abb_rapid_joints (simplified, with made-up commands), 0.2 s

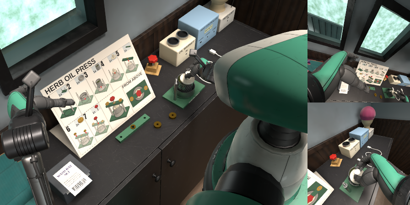R joints -29 30 22 109 -3 -54 109, 367 -547 143, 62 0 -79, -1 -100 -1, 15, tips 15 32 124, 23 62 125, 7 62 125, -10 42 56, -22 42 51. L joints 47 29 -16 114 62 -82 69, 495 65 544, 1 -84 -55, -100 -5 6, 96, tips 15 12 123, 21 -106 124, 4 -106 125, -13 -107 122, -28 -104 102. Torso joints 442. Base. Camera 33 458 1150, 29 -60 -75, -90 -44 0
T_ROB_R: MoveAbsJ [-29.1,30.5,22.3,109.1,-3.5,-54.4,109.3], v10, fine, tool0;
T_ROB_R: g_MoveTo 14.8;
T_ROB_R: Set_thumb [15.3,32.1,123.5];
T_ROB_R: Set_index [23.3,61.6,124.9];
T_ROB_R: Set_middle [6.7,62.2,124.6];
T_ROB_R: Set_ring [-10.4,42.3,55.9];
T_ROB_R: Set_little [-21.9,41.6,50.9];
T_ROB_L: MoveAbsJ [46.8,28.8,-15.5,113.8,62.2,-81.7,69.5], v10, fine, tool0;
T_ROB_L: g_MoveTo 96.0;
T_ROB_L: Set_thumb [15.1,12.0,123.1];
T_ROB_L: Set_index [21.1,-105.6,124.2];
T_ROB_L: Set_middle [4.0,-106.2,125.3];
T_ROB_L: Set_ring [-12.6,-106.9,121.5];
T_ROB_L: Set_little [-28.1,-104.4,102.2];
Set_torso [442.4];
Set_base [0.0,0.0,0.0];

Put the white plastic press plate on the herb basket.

T_ROB_R: MoveAbsJ [-24.6,31.5,21.3,103.9,-3.5,-54.4,109.1], v150, fine, tool0;
T_ROB_R: g_MoveTo 0.5;
T_ROB_R: Set_thumb [17.3,54.0,115.4];
T_ROB_R: Set_index [21.6,50.7,121.0];
T_ROB_R: Set_middle [5.7,51.9,120.3];
T_ROB_R: Set_ring [-10.1,42.2,56.0];
T_ROB_R: Set_little [-21.3,41.1,51.2];
T_ROB_L: MoveAbsJ [46.7,28.9,-15.4,113.9,62.3,-81.8,69.5], v10, fine, tool0;
